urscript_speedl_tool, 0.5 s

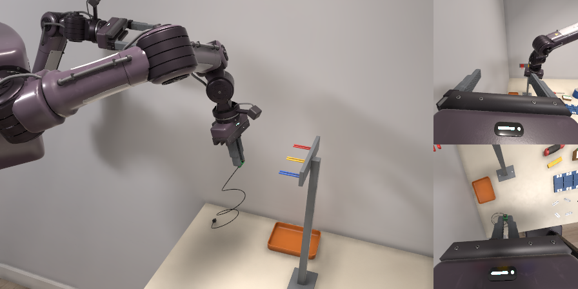R 60 629 1069, 24 97 -4, -51 9 -85, 9. L -197 368 1294, 97 7 -21, -22 17 -96, 110. Camera 987, 0 48 88, 100 0 0

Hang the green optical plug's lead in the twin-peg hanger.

speedl(in_tool([0.102, -0.110, -0.132, 0.01, 0.65, -0.23]), a=5) # right
rq_move(255) # right
speedl(in_tool([0.000, -0.001, -0.001, 0.00, 0.00, 0.00]), a=5) # left
rq_move(0) # left
